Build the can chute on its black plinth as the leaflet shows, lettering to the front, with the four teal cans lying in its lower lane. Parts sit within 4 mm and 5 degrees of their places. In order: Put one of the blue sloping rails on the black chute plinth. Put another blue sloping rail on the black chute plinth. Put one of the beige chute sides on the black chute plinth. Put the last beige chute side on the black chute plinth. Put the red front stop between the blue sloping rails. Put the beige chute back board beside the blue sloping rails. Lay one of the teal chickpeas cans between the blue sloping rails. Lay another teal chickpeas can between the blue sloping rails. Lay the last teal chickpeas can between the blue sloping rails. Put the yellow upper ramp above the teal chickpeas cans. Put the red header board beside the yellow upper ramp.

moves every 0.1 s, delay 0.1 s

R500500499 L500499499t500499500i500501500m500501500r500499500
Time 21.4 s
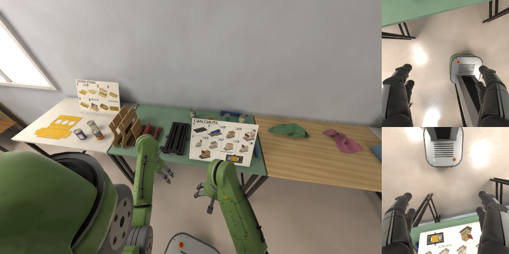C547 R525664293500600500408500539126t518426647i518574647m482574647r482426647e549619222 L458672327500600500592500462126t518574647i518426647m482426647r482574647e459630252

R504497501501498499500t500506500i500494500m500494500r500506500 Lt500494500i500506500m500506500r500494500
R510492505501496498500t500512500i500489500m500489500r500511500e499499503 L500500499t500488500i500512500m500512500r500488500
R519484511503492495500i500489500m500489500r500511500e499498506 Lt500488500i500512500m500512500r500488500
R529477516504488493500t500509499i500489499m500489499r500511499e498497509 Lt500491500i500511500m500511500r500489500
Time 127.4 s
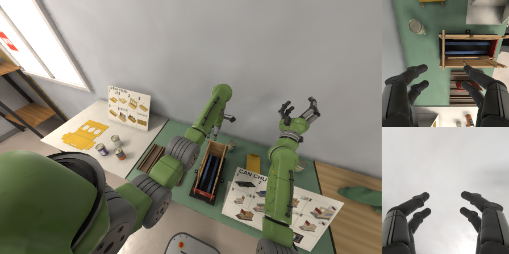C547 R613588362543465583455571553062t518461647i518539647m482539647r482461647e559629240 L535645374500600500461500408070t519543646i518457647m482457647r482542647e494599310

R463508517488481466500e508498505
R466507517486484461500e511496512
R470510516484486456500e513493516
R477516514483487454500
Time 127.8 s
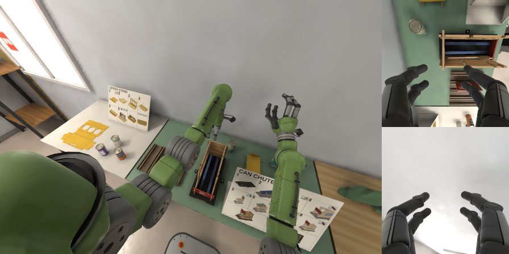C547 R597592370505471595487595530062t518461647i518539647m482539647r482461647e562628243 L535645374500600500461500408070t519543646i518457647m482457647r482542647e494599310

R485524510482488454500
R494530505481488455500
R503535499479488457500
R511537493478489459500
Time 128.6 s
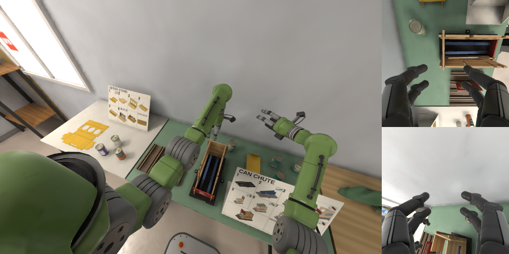C547 R598620368478545587583555493062t518461647i518539647m482539647r482461647e573618253 L534645374500600500461500408070t519543646i518457647m482457647r482542647e494599310

R523518471478495477500e507490509
R522511470479496479500e506489508
R521507470481498481500e504491508
R521502471482499483500e503491507
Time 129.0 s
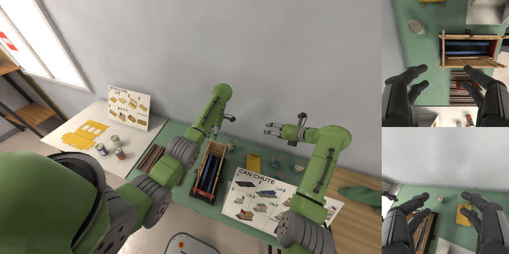C547 R608628356491573567597523488062t518461647i518539647m482539647r482461647e575614255 L534644374500600500461500408070t519543646i518457647m482457647r482542647e494599310

R520500473484500485500e503492507
R519497475486501487500e503493506
R517496477487502489500e502494506
R515495480489502491500e502494505
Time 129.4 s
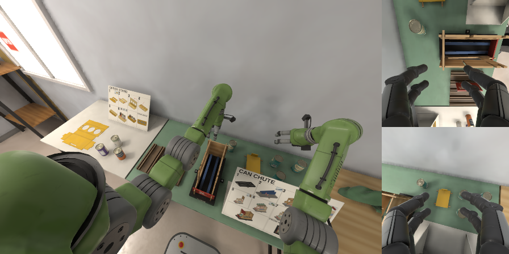C547 R618629344508586550599500485062t518461647i518539647m482539647r482461647e575612256 L534644374500600500461499408070t519543646i518457647m482457647r482542647e494599310

R511495483491501492500e502495504
R508495486493501494500e501497503
R506496490495501496500e501498503
R503497494e502498503
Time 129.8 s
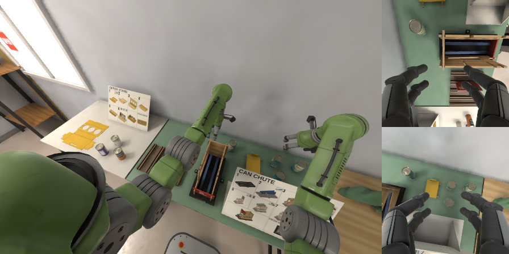C547 R623627337518590539598488484062t518461647i518539647m482539647r482461647e576611257 L534644374500600500461500408070t519543646i518457647m482457647r482542647e494599310

R500498498499501499500e501499502
R499499499e501499502
Re501500501
hold
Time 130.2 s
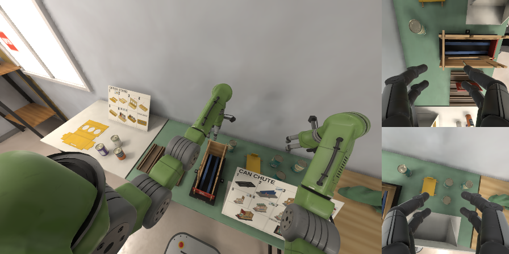C547 R624627336519591538598486483062t518461647i518539647m482539647r482461647e576611257 L534644374500600500461500408070t519543646i518457647m482457647r482542647e494599310

R499500499 Lt500497500i500503500m500503500r500497500
R501507498498500501500 Li500504500m500504500r500496500
R503517498496499502500 Lt500491500i500514499m500514499r500487499
R507533497492499504500 Lt500499500i500502500m500502500r500498500
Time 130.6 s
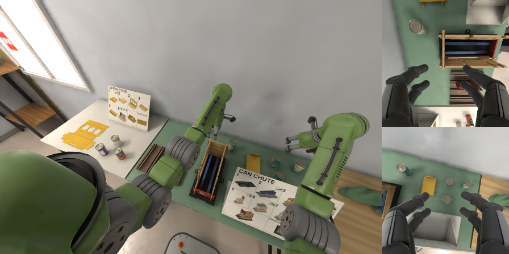C547 R624630336518592535598487484062t518461647i518539647m482539647r482461647e576611258 L535644374500600500461500408062t519539647i518461646m482462646r482538647e494599310

R510546496489500505500 Lt499500500
R512553495488500506500 Lt500502500
R512555495488500506500 Lt500501500
R512555494488500506500
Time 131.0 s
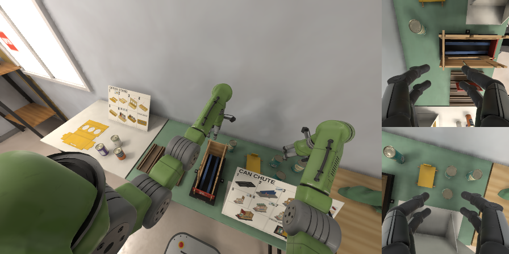C547 R629652334509598519599494486062t518461647i518539647m482539647r482461647e580612261 L534644374500600500461500408061t518539647i518461646m482462647r482538647e494599310

R511555495488499505500
R510554495489499504500
R508552496491500504500
R505543497494500502500
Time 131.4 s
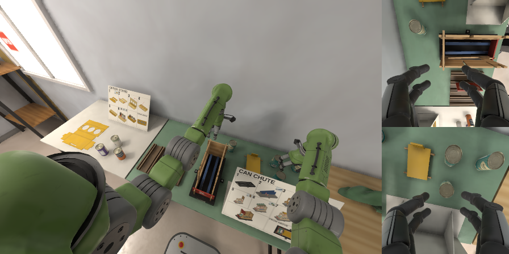C547 R633675332501600502599500487062t518461647i518539647m482539647r482461647e587611268 L534644374500600500461500408062t518539647i518461646m482461647r482538647e494599310

R502533498
R500522498500500500500
R499514498
hold
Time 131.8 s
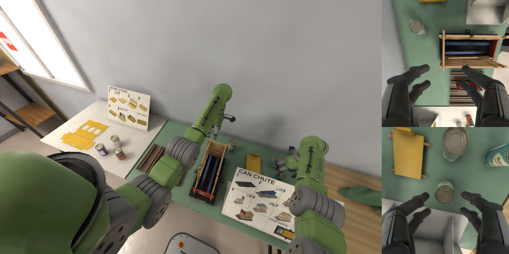C547 R634686331499600500599501487062t518461647i518539647m482539647r482461647e589611270 L534644374500600500461500408062t518539647i518461646m482461647r482538647e494599310

R498501499
hold
Re500503501 Le501498502
hold
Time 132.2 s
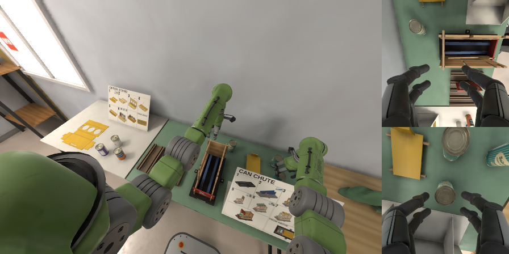C547 R634686331500600500599500487062t518461647i518539647m482539647r482461647e588612269 L534644374500600500461499408062t518539647i518461646m482461647r482538647e494599310

hold
R499504501500500499500
R498512501
R498519501
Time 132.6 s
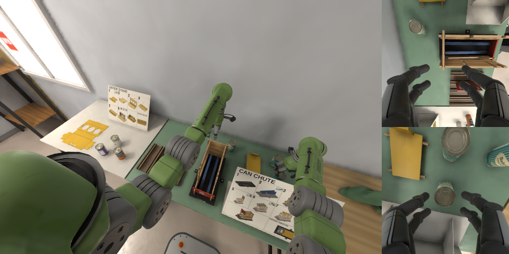C547 R634688332500600500599500487062t518461647i518539647m482539647r482461647e589612270 L534644374500600500461500408062t518539647i518461646m482461647r482538647e494598310

R498522500t500503500i500497500m500497500r500503500
R499519499t500505500i500495500m500495500r500505500
R499512499t500505500
R499505499t500506500i500495500m500495500r500505500
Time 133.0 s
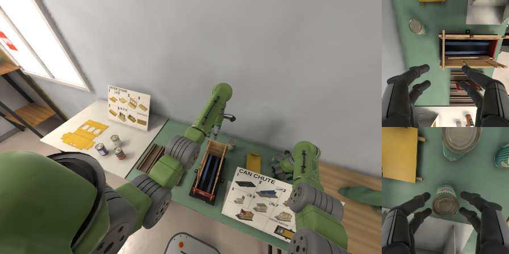C547 R634697332500600500599500487054t518465647i518536647m482535647r482465647e590611272 L534644374500600500461500408062t518539647i518461646m482461647r482538647e493598310

Rt500506500i500494500m500494500r500505500
Rt500506500i500494500m500494500r500505500
R498498498t500506500i500494500m500494500r500505500
Rt500506500i500494500m500494500r500505500
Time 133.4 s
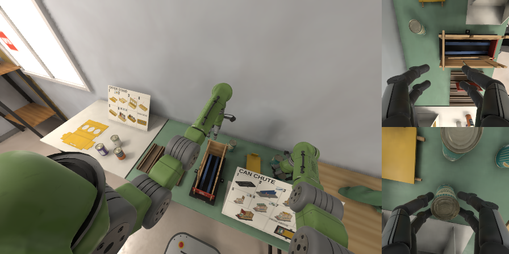C547 R634697332500600500599500487041t518472647i518529647m482529647r482470647e590611272 L534644374500600500461500408062t518539647i518461646m482461647r482538647e494598310

Rt500501500i500494500m500498500r500505500
Ri500497499m500499499r500501500
Rt500509497i500489497m500488497r500510498
R498497498t500517495i500480493m500478493r500520494 L499499498t500503500i500497500m500497500r500503500
R497491498t500522492i500473489m500471489r500528489 L501498494500499498500r500504500
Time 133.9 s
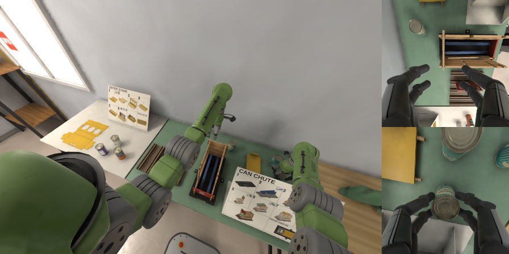C547 R634697332500600500599500487036t518474647i518526647m482527647r482473647e590612272 L534644374500600500461500408063t518539647i518461646m482461647r482539647e494598310

R495483499500500501500r500527490 L503497487499498495500m500497500
R485473497501500506500i500474490 L505494476498496491500r500502500
R473465494501500510500r500525491 L508492467498494488500
R464463491501499513500 L511491462497493486500
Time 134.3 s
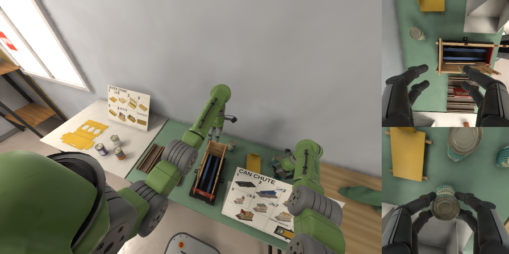C547 R628688331493600501599507487034t519476646i518525646m482527646r482474646e587613268 L537642365511599498466502406067t518542647i518458646m482458647r482542647e489601303

R459464491501498515500e494496492 L512491461496492485500
R458467491500498517500e495495494 L511492465496493486500e487514478
R459469493500498517500e499496500 L509494472497495489500e489513482
R464473494500499516500 L506498480497497492500
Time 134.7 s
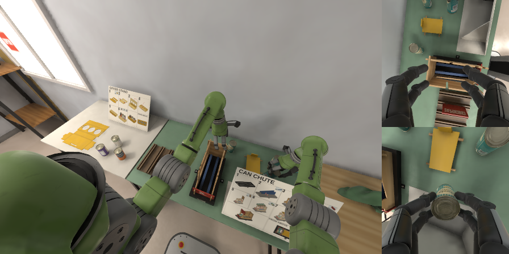C547 R612675329472596502596528490034t519476646i518525646m482527646r482474646e584614265 L543640352530595497475504403067t518542647i518458646m482458646r482542647e484608294

R470477495500499513500 L504498488498498495500
R478484495500499510500 L501499494
R485489496500499507500
R492494498
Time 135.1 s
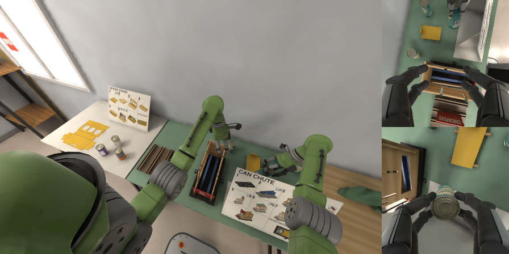C547 R602669327459591503591541492034t519476646i518525646m482527646r482474646e582612262 L544640348534594496477503403067t518542647i518458646m482458646r482542647e483609291

R496497499
hold
hold
hold
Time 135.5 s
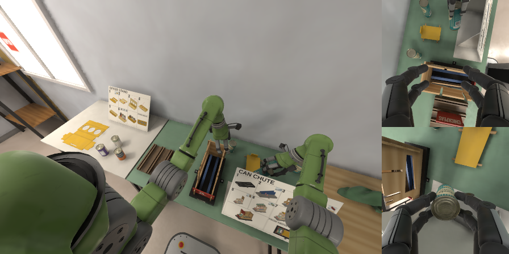C547 R601668327458591503590542492034t519476646i518525646m482527646r482474646e582611262 L544640348534594495477503403067t518542647i518458646m482458646r482542647e483609291

hold
B502500500
B510500500
B521500501
B532500501
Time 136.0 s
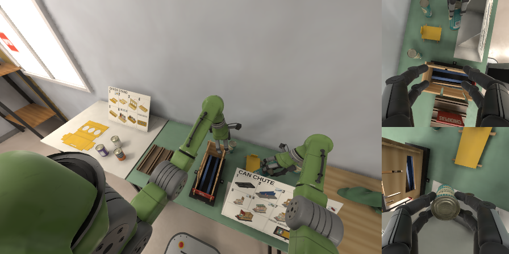C547 R602668328458591503591542492034t519476646i518525646m482527646r482474646e583611265 L545639349534594496477504403067t518542647i518458646m482458646r482542647e484609294

R501502504 B540501501
B546501501
B547501501
B546500501
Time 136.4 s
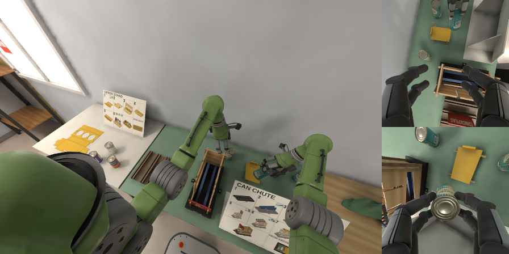C547 R601669327458591502590542492034t519476646i518525646m482527646r482474646e582611262 L544640348534594495477503403067t518542647i518458646m482458646r482542647e483609291

B541500501
B534500501
B524501500
B512501500
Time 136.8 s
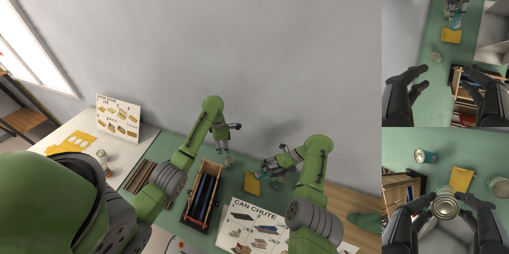C547 R601668326458591502590542492034t519476646i518525646m482527646r482474646e581611260 L544640347534594495477503403067t518542647i518458646m482458646r482542647e482609289

hold
Rt499519493i501474490m501473490r501526490
hold
hold
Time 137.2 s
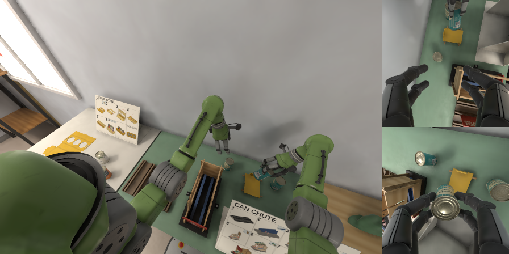C547 R601668327458591503590542492034t519476646i518525646m482527646r482474646e582611262 L544639348534594496477504403067t518542647i518458646m482458646r482542647e483609291

hold
hold
Ri501474490m501473490r501526490
Ri501474490m501473490r501526490
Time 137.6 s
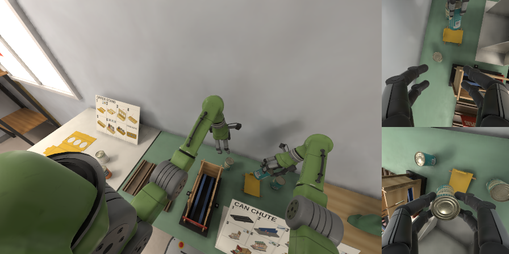C547 R601668327458591502590542492034t519476646i518525646m482527646r482474646e582611262 L544640348534594495477503403067t518542647i518458646m482458646r482542647e482609291

Ri501474490m501473490r501526490
Ri501474490m501473490r501526490
R497498498i501474490m501473490r501526490 L499500497
R492497499500500503500i501474490m501473490r501526490 L501503494499499498500
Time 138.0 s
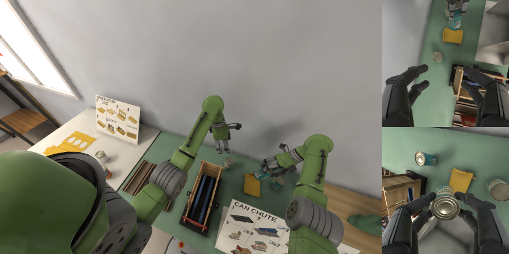C547 R601668327458591503590542492034t519476646i518525646m482527646r482474646e582611262 L544640348534594495477503403067t518542647i518458646m482458646r482542647e483609291

R484495497500499507500i501474490m501473490r501526490 L504507488499497495500
R471491494501499512500i501474490m501473490r501526490 L507513477498495491500
R459489491502499515500i501474490m501473490r501526490 L510518466498494487500
R453487489502499518500i501474490m501473490r501526490 L511520460497493485500
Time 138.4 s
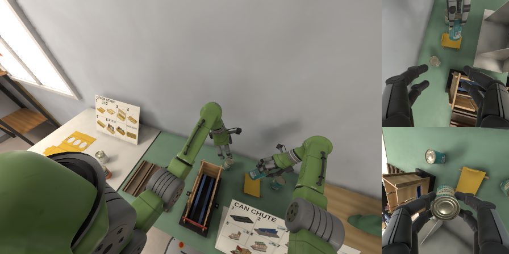C547 R590665325445584504583555493034t519476646i518525646m482527646r482474646e579610259 L547645339545589496484503401067t518542647i518458646m482458646r482542647e477617282

R453487489501498519500i501474490m501473490r501526490 L511520460497493485500
R458489491501498517500i501474490m501473490r501526490 L510518466497494487500
R465492494501499515500i502474490m502473490r502526490e493500495 L509516473497495489500
R476494496500499511500i502474490m502473490r502526490e495503497 L507511482498496492500e492509488
